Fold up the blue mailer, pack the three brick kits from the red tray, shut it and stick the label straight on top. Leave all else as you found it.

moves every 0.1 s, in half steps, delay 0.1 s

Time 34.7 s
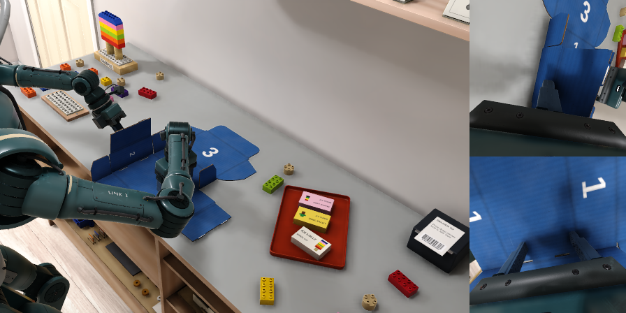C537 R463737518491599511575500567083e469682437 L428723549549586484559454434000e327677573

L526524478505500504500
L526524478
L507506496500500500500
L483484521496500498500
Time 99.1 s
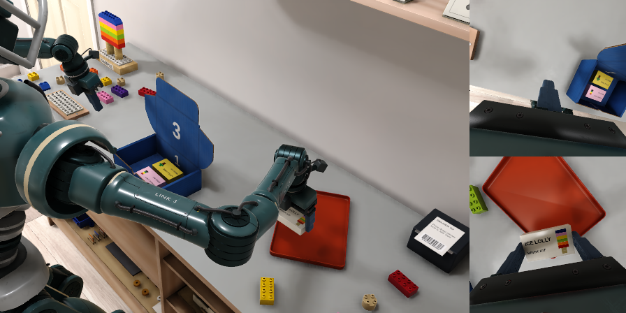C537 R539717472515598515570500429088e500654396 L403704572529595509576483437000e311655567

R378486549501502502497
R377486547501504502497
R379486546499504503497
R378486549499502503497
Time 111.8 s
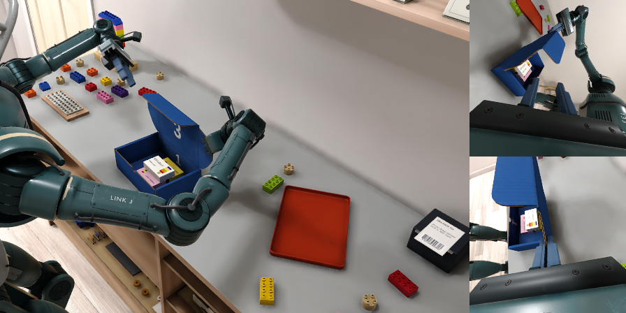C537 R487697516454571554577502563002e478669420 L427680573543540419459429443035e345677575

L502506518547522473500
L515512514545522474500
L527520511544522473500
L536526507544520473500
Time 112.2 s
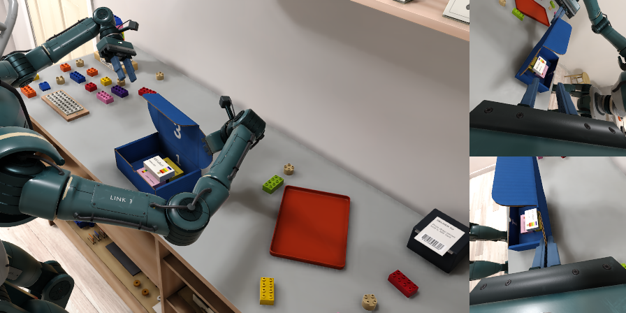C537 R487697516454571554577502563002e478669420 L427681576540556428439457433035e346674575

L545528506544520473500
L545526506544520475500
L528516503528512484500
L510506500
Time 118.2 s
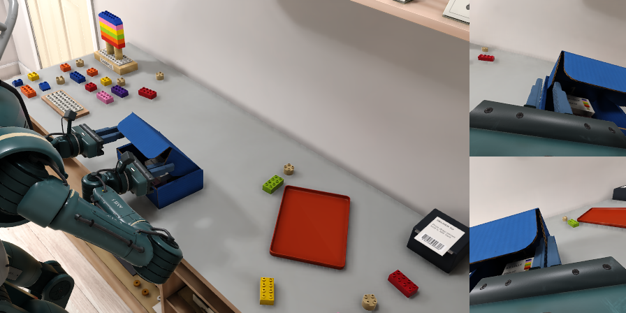C537 R463708510581512558558503418002e464696418 L420707549577512562563498422022e310702555

L478500571501516519500e448414559
L502492567500526532504
L514488560501534540500
L518486548501538545504
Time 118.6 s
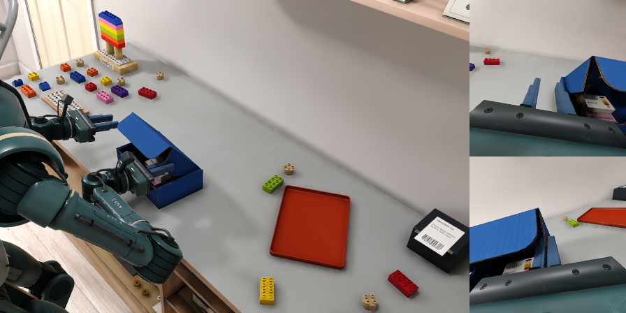C537 R463708510581512558558503418002e464696418 L417707564582525551550508414031e302682567

L515482533501538545500
L511480517500536543504
L508478504499536544500
L508478497499536544504
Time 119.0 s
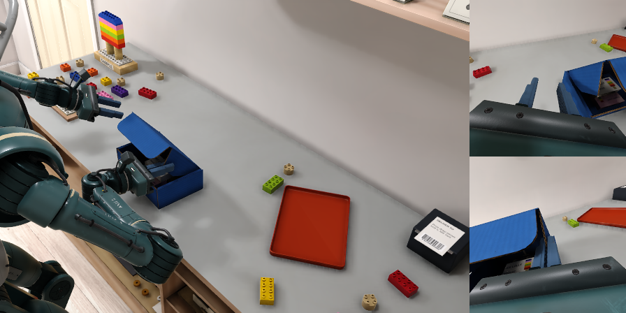C537 R463708510581512558558503418002e464696418 L420702570581551529520522405039e303665575

L506474494500538543500
L504474492500540546504
L504474492500540546500
L506472491500542546504
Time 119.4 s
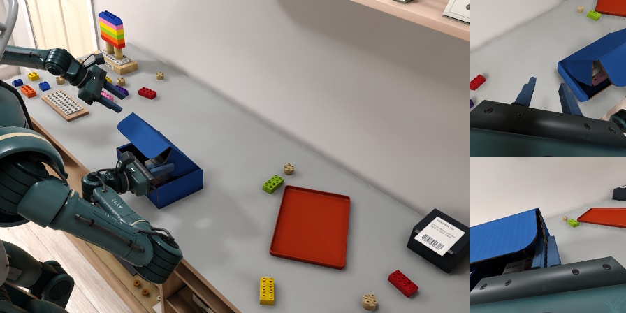C537 R463708510581512558558503418002e464696418 L421697570566575509486524404047e313659579

L509472484500540543500
L514474474499538542500
L524480457500534539500e604478507
L533482442503530537505e611476500
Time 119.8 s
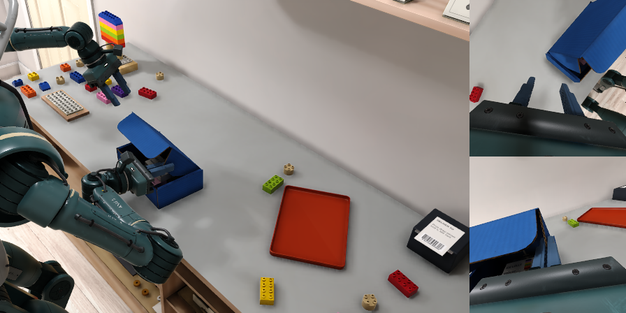C537 R463708510581512558558503418002e464696418 L423692567543590496457517411050e326656582

L541486432504528534500e620478489
L545488424502528532503e621476479
L547488423500526532500
L547486423501526531503
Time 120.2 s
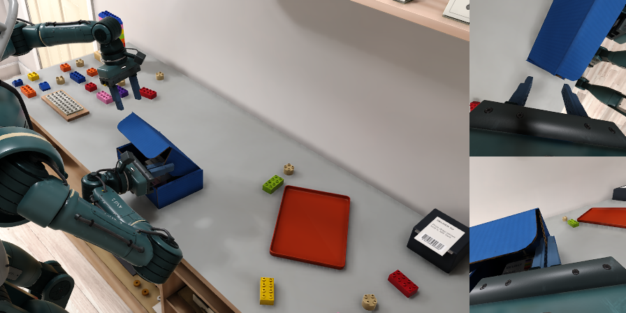C537 R463708510581511558558503418002e464696418 L431688553517598491436504423058e351651580

L547486423501528531500
Re499500498 L545486424500526529500e606460436
L530490448501518519500e570462453
L513496479e525478480
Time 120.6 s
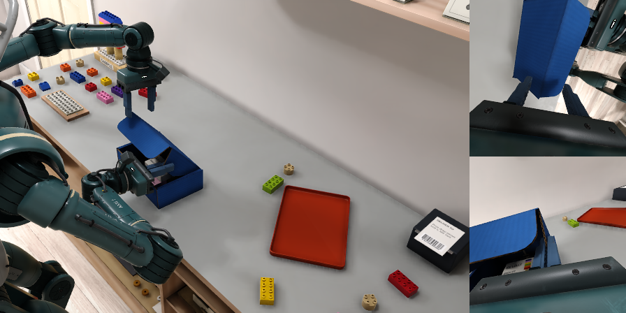C537 R463708510581512558558503418002e464696418 L441686536492599491423488437061e375645568

Re505498504 L502500499500500500500e503496498
L499500503
hold
hold
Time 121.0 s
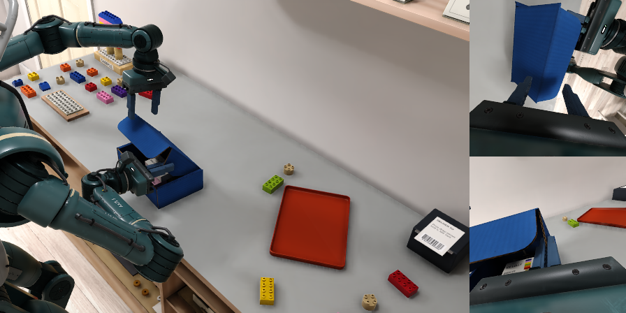C537 R463708510581512558558503418002e464695419 L442685534489599492422486439061e379642566

hold
L500526500
R500500500500500500520 L498550501502502499497
R501502504 L498554501503502498500
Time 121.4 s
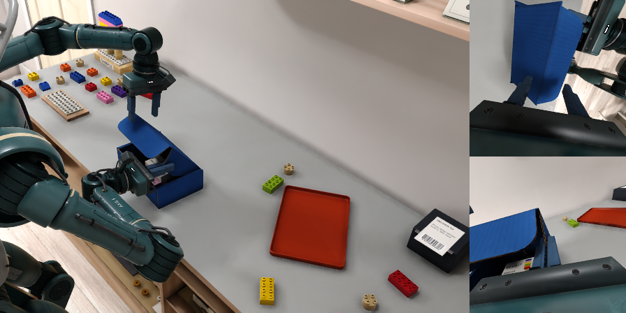C537 R463708510581512558558503418002e464695419 L442690534489599492421486440058e378645566

R499500506 L497542499502500496500
R492498498500498500500 L496532498504500495500
R482496488 L497522499504500495500
R467496476 L499512498
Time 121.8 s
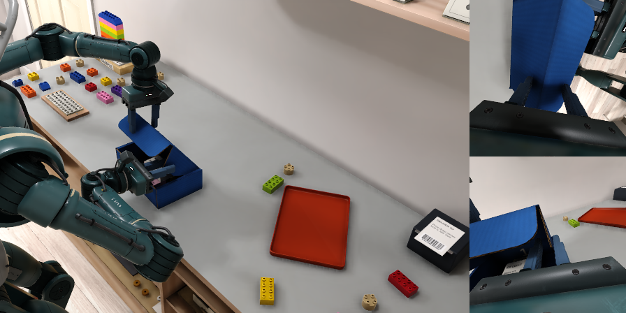C537 R462707509580512558558502419022e464696418 L442697534493600495421491440059e377648567

R460494466 L500506500
R482498452e501498470
R515502439e515478444
R543504435498502501500e522462425
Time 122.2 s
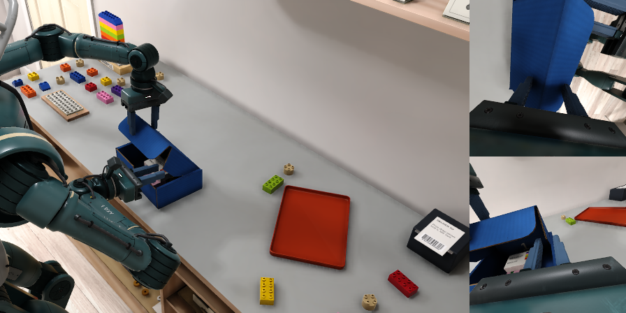C537 R458707499580512558558502419022e464695412 L442697534493600495421491440059e377648567

R556504440496500505503e523450419 L499504498502500499497
R569500458488500515500e528436428 L492514496509500489500
R578494479480498523506 L486526490519500475495
R581490491474498532500 L484534491525500466500
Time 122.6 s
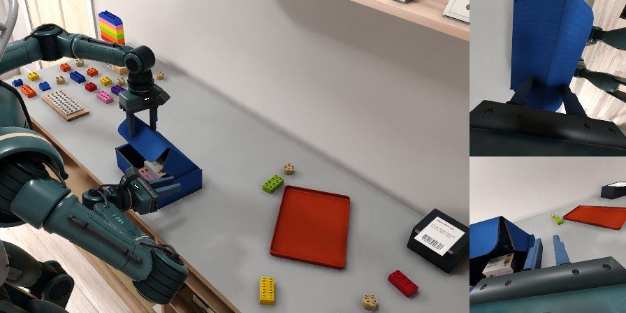C537 R472707490578524557559501419025e470683397 L440700533502600502420503440054e374649569

R582490496471498536506 L488534493530500463494
R580490497471498536500 L493532497532500459500
R580490497471498536504 L497528499534500458495
R580490497471498536500 L501522502532500459500e496510501
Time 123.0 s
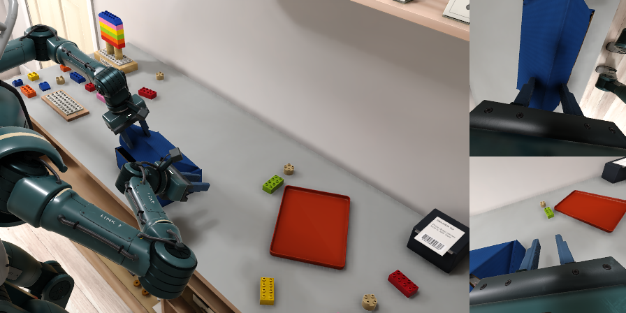C537 R490704489567554550560500420035e474668390 L439706531532592524427540445044e369651572

R574490496473498535500 L503516505529500464495e498508501
R545492496484498523500 L505514504526500468500
R513498498494500509500 L502512503523500470500
L501514502518500476500
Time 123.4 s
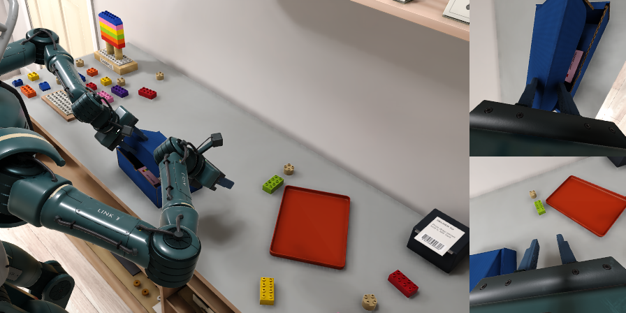C537 R500702489556570543561500421035e476662390 L439709532551577539439564454039e369653572

L497518499513500484500
L496520498511500488500
L495522496509500492511
L492518496494500509500
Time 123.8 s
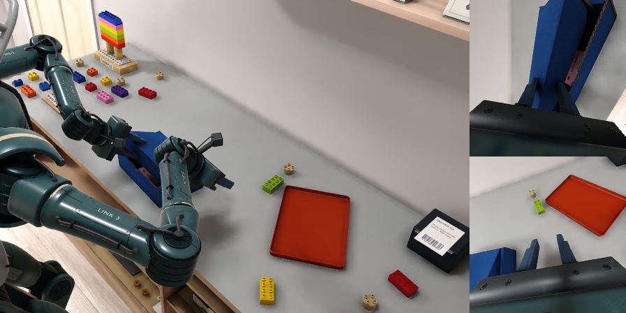C537 R500703489557571542560500420035e476662391 L438713531561565546448576461040e370659570

L490510492477500530519
L487502492467498544500
L485502488465500545500e494476506
L487510487473500535500
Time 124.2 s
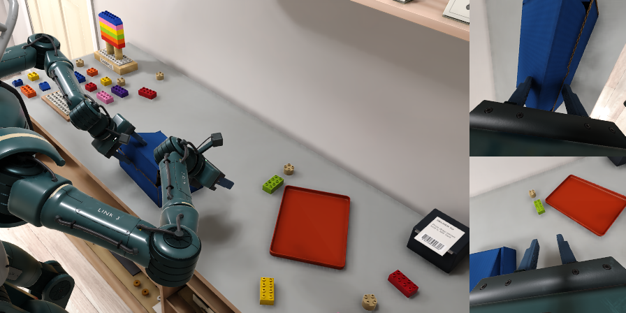C537 R500703489557571542560500420035e476662391 L435714529540586531431551448060e368655572

L491520490485500520500
L493530493491500511500
L494532494493500507500
L496532498494500509500
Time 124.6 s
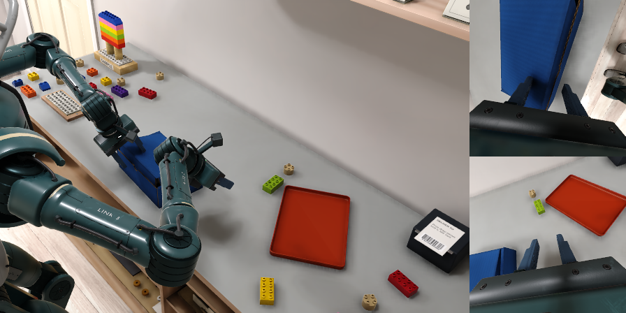C537 R499703489557571542560500420035e476662391 L434718528531592524427539444059e368656572

L496528498494502509500
L497522499
L500516500
L500510500
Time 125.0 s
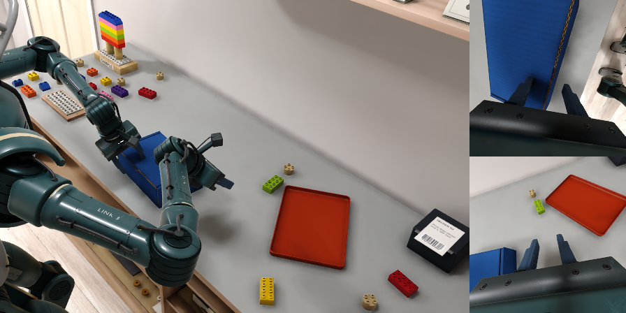C537 R500703489557571542560500420035e476662391 L433723527528594521425534444059e368659571

hold
hold
hold
L500472500494500506497
L499444503491500511500
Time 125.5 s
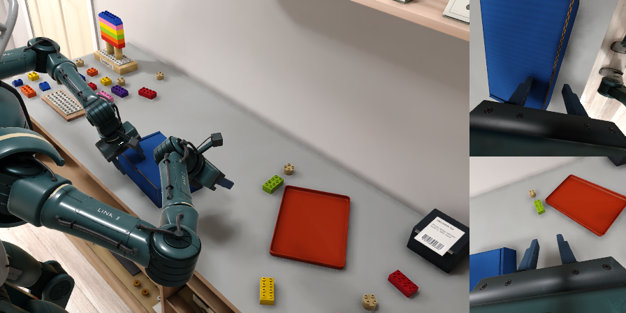C537 R500703489557571542560500420035e476662391 L433723527527594520425534444059e368659571

L498434518489500512495
L496446537488500511491
L494458559484500508500
L494466577481502508495
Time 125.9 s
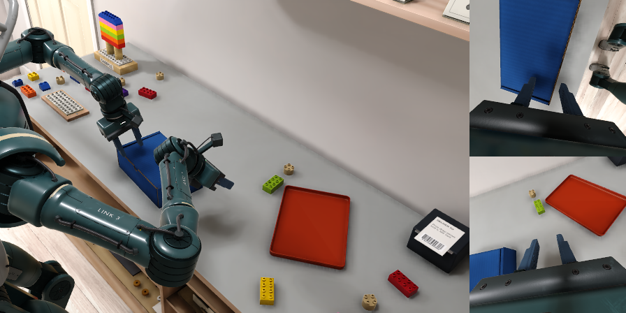C537 R500703489557571543560500420035e476662391 L433711533519597512422523441047e365653574

L492470585481502508500e444482524
L492472585480502506494
L493470587480500506500
L493472579483502507500
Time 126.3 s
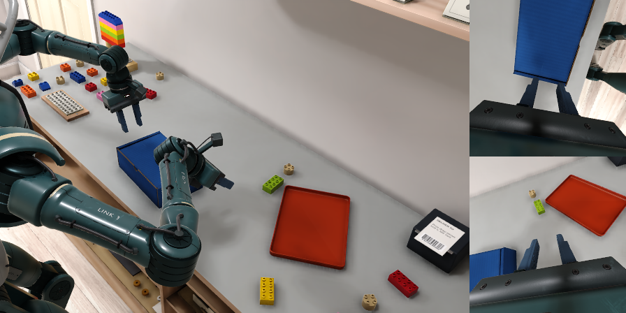C537 R500703489557571543560500420035e476662391 L431704553513599496421508440036e352650579

L495482549489502505500
L498494518
hold
hold
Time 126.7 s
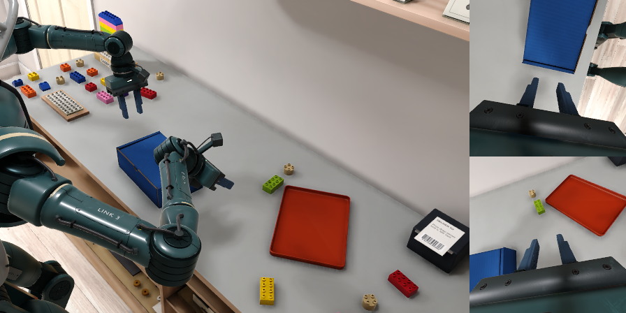C537 R500703489557571542560500420035e476662391 L431701560511599491420503440036e350649580

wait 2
B500499500
B501495501
B502491501
B503486501
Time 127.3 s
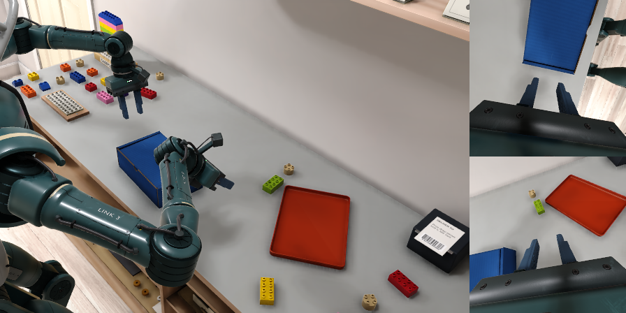C537 R500703488557571543560500420035e477662390 L431701559511599491420503440036e352649579

B504481501
B505476502
B505473502
B506470502
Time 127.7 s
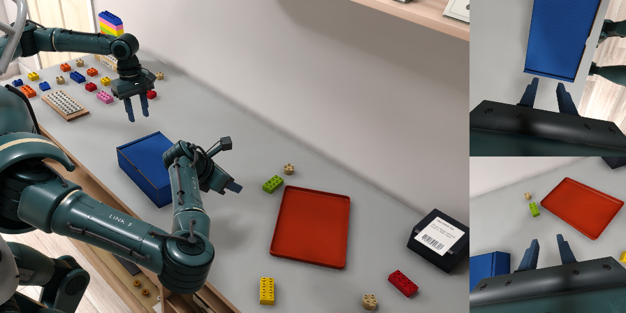C537 R507703484556571543561500421035e485662384 L438701554511599491420503439036e359649573

B506467503
B507465503
B507463503
B507463503
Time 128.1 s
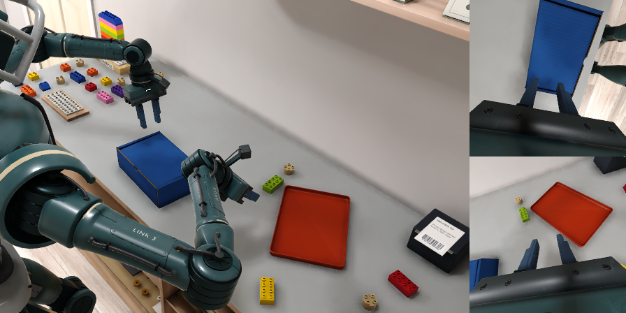C537 R518703475556571543561500421035e497662376 L448701545511599491421503439036e369649563

B507462503
B508462503
B508464503
B507466503
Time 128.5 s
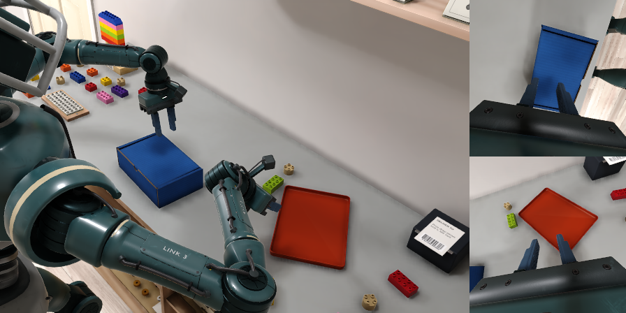C537 R531703467556571544562500422035e511662367 L460701536511599491422503438036e381649553

B506468502
B505470502
B505473502
B505478502
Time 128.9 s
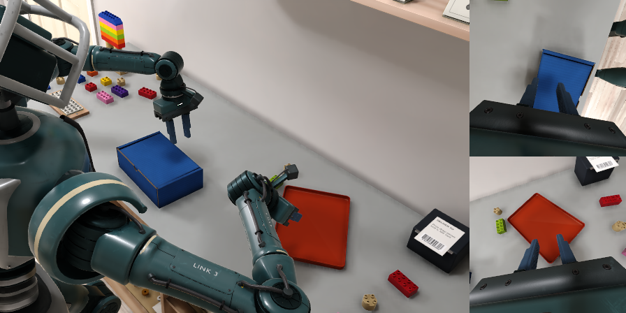C537 R540703460555571544563500422035e519662361 L469701529511599491422503438036e389649547

B504483501
B502487501
B501491501
hold
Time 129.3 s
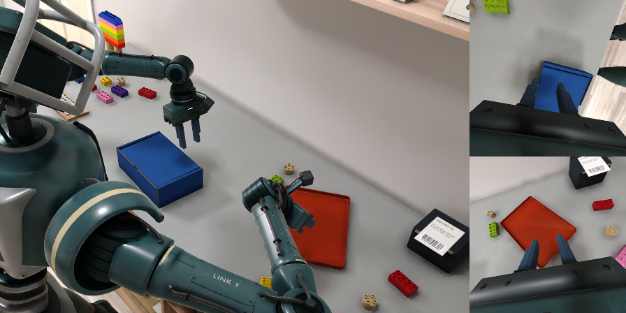C537 R547703455555571544563500422035e527662356 L476701524511599491422503437036e395649541

hold
hold
hold
hold
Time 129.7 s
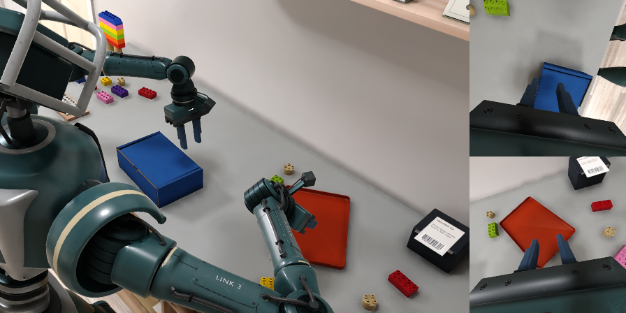C537 R547703455555571544563500422035e527662356 L476701524511599491422503437036e395649541

R533498495517512508500
R565498492533524516500
R581498488541528521500
R580496489541528521500
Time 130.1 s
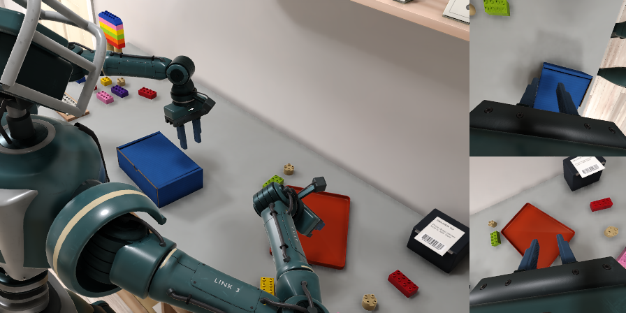C537 R556702454555568549553517417035e525661351 L476701524511599491422503437036e395649541

R577496489541528521500
R577496489541528521500
R580496487542530520500
R580496487542530520500
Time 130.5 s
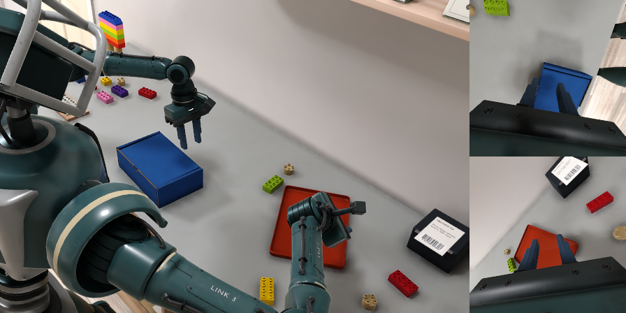C537 R571702452556561556534545417035e524662348 L476701524511599491422503437036e395649541

R577496489540528519500
R579496488540528519500
R579496488541528521500e502510511
R580496487541528521500e504512517
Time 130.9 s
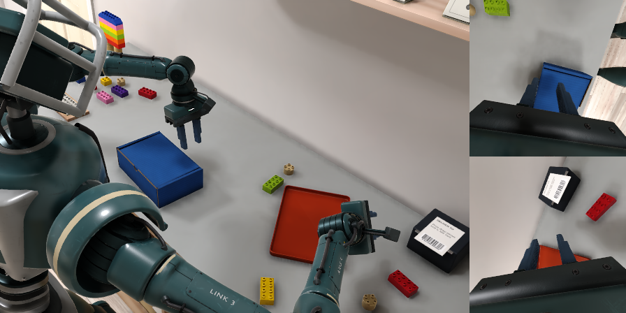C537 R590701449560551561505574433035e523665349 L476701524511599491422503437036e395649541

R580494487540528519500e505516521
R578496486540528519500e505520525
R580496487541530521500
R575496486537528519500
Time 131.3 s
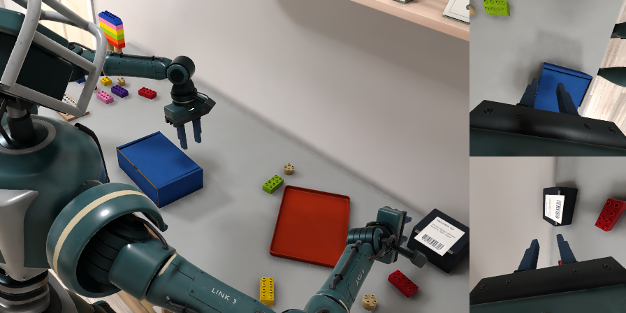C537 R605700447565543562484588456035e524668353 L476701524511599491422503437036e395650541

R547498490524518510500
R515500497
hold
hold
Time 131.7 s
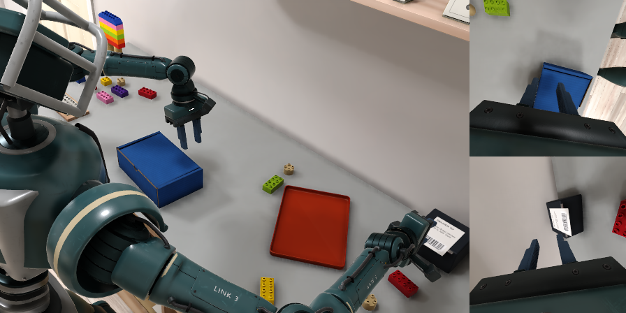C537 R615700445570537561472593476035e525671357 L476701524511599491422503437036e395649541

R508538504
R516574509500498500500
R518584512
R522564514500498500497
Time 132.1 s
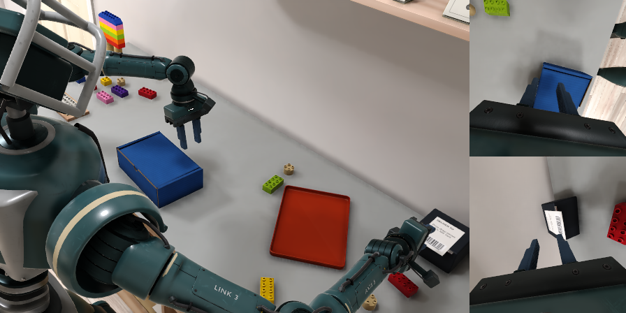C537 R617710446569538561472593475035e525674363 L476701524511599491422503437036e395649541

R521540517500500500497
R522516519500500500500
R519510521e523448555
R523500513e518444555
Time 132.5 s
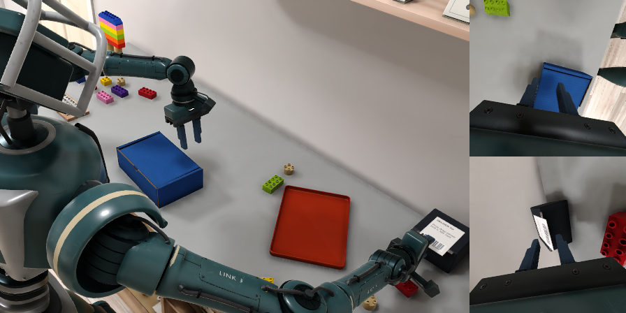C537 R621717450569537562472593475032e528671371 L476701524511599491422503437036e395649541

R521502513e511464555
R513502508e506484537
Re499492513
hold
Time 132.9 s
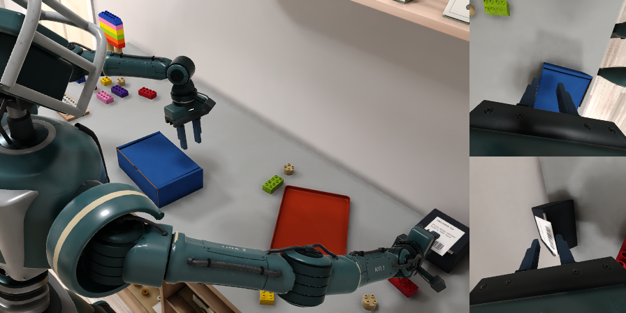C537 R625717453569537562472593475032e531663382 L476701524511599491422503437036e395649541

R500502500500500500468
hold
R500502500
hold
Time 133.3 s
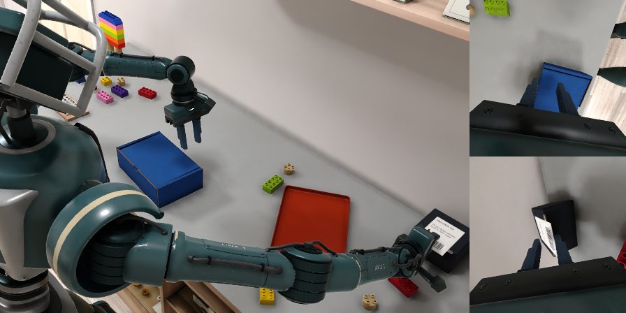C537 R625717453569537562472593476018e531663383 L476701524511599491422503437036e395649541

hold
hold
hold
hold
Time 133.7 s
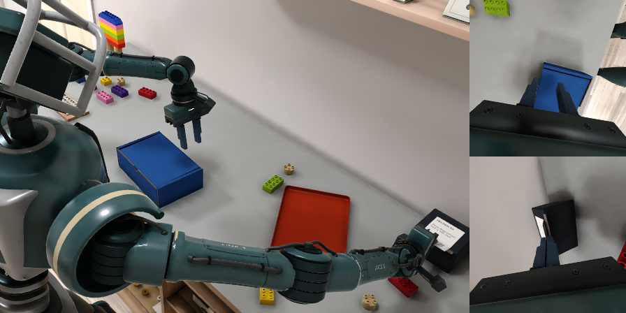C537 R625717453569537562472593476000e531663382 L476701524511599491422503437036e395649541

hold
hold
R491496494498502501500 L466500528
R482490488 L432500553
R475482485498500501500 L426500555500502500500
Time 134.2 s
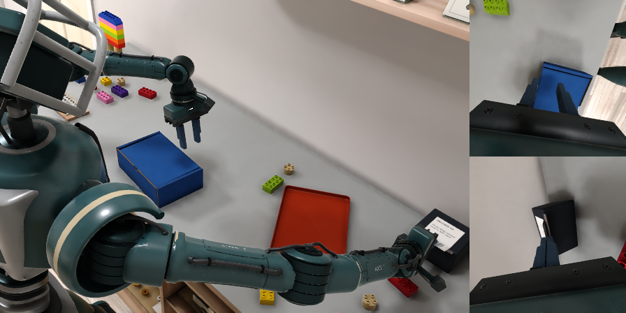C537 R625717452570537561472593475000e530665377 L472702528511599491422503437036e388650542

R484468484 L441500545
R490470485 L452502540
R483460482 L444500545
R474440479 L427500557
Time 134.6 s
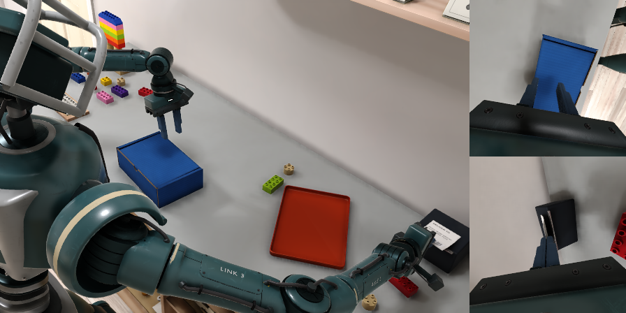C537 R621712449569538561471592475000e528669369 L460702536511599491422503438036e379650543

R469428475 L418500565499502498500e421490493
R462432480500496500500 L415500567
R447450500500490500500 L415498567
R426470526502482499500 L417500566
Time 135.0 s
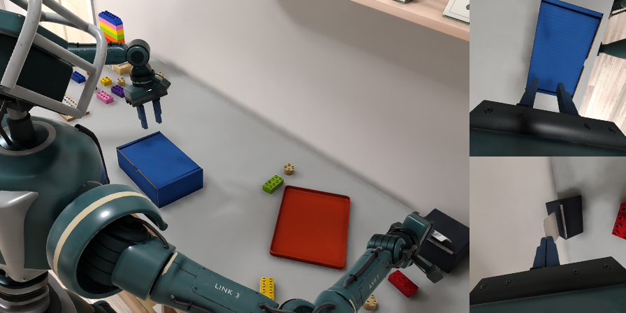C537 R615699444569538562472592474000e525668356 L444702550512599491421504439036e363649542

R407492548500476500500 L435502554501502502500
R398500559501472502500 L467502527
R394504562501472502500 L493500504
R393504563500470500500
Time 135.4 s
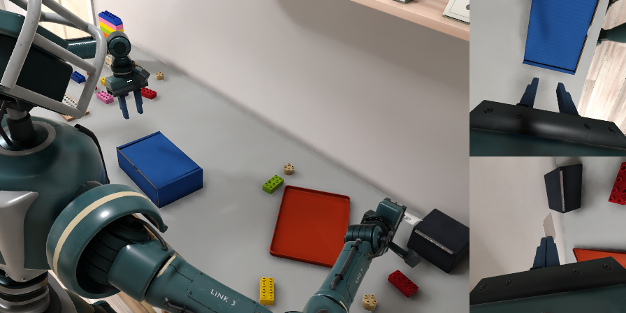C537 R594695454556538574477593470000e523667350 L431702560511599491420503439036e353649539

R391504564500470500500e501498504
R394502562500470500500
R392502561500470500500
R392504561500470500500
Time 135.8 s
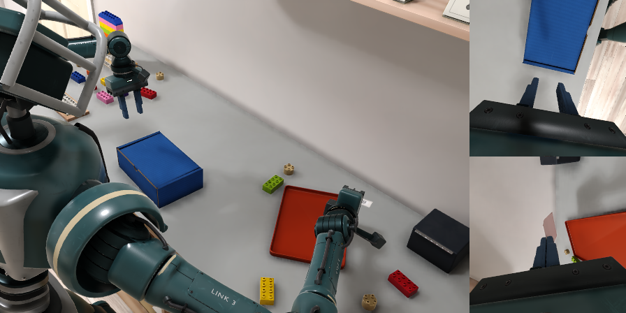C537 R571695468539538584484593466000e523668352 L431701560511599491420503439036e354648539

R392502561501472502500
R393502560501472502500
R391504560500470500500e511506534
R394502557500470500500
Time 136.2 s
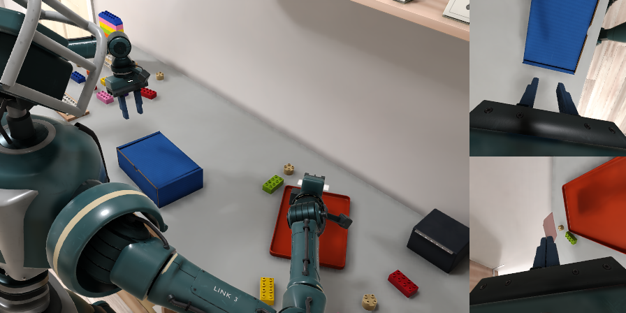C537 R548696481521538590491593463000e525670358 L431702560511599491421503439036e354648539

R394502557500472500500
R389502558500470500500
R391502557500470500500
R392500558500470500500e508504562
